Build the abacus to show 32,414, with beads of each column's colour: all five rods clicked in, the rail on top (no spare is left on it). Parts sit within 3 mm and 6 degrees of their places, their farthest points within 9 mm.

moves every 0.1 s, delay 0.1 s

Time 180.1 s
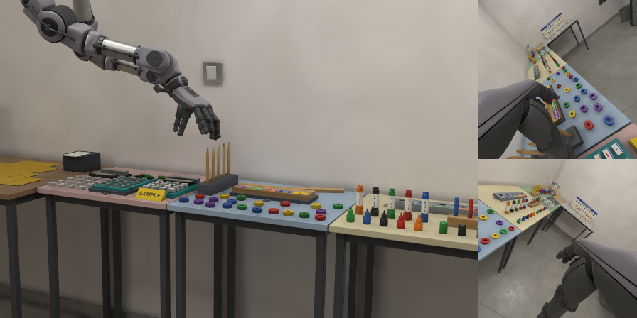C510 R474563706500600500591500458096t515488623i526605624m505606625r484606622l460602603e374486712 L458574819500600500409500542096t515512623i526395624m505394625r484394622l460398603e362501848

hold
L504500501
L509501503
L519501506
L527502509
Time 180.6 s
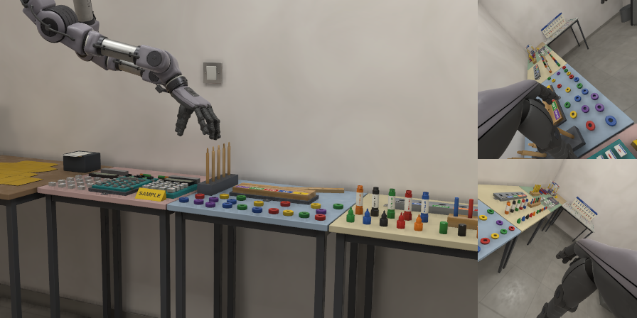C510 R473563706500600500591500458096t515488623i526605624m505606625r484606622l460602603e374486712 L462575820500600500409500542096t515512623i526395624m505394625r484394622l460398603e366501848

L533500511
L534499512
L528498511
L520498509
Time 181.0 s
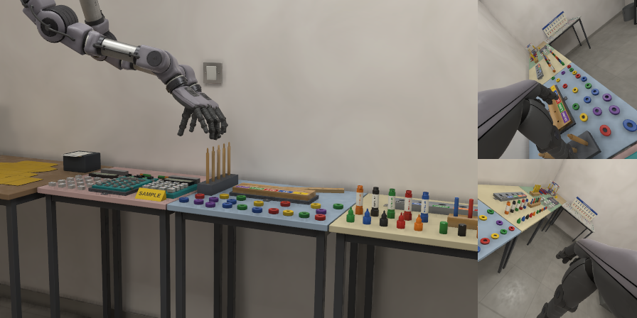C510 R474563706500600500591500458096t515488623i526605624m505606625r484606622l460602603e374486712 L475574824500600500409500542096t515512623i526395624m505394625r484394622l460398603e378500847

L511498505
hold
hold
hold
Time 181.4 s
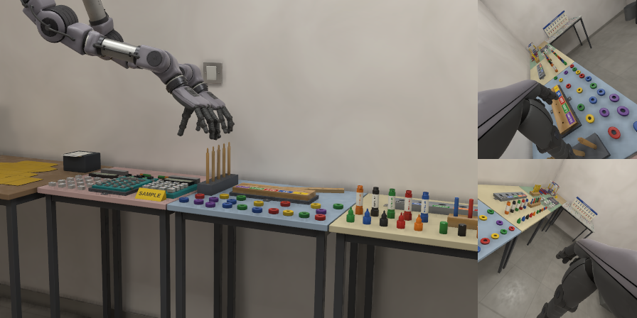C510 R473563706500600500591500458096t515488623i526605624m505606625r484606622l460602603e374486712 L478574826500600500409500542096t515512623i526395624m505394625r484394622l460398603e381499847

L500500500
R500501497499500499500
R500502492497501498500
R500504485495502497500
R500504478492503495500
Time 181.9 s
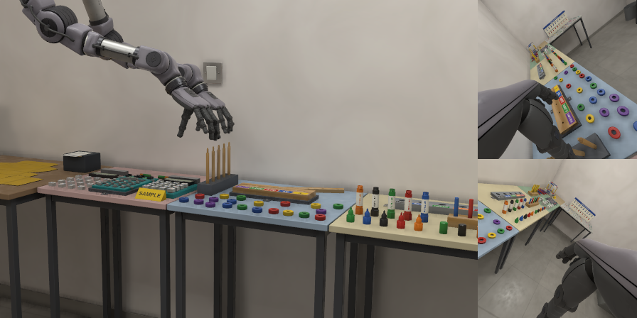C510 R474563704502600497590497457096t515488623i526605624m505606625r484606622l460602603e373486712 L478574826500600500409500542096t515512623i526395624m505394625r484394622l460398603e381499847

R499505471489503493500
R498505467487502491500
R498504463486500489500
R497503461484498488500
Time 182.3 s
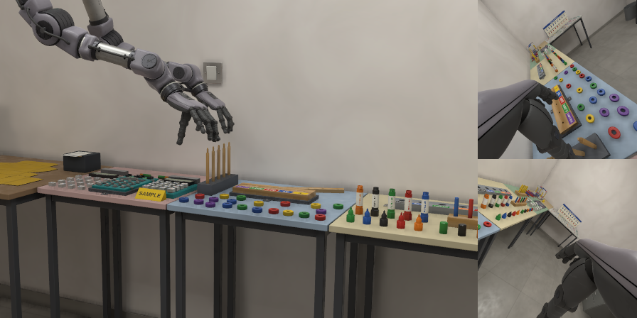C510 R474565691512597481588481456096t515488623i526605624m505606625r484606622l460602603e371488711 L478574826500600500409500542096t515512623i526395624m505394625r484394622l460398603e381499847

R496501463484496488500
R495501466484493488500
R493501470485490489500
R491502475486487491500
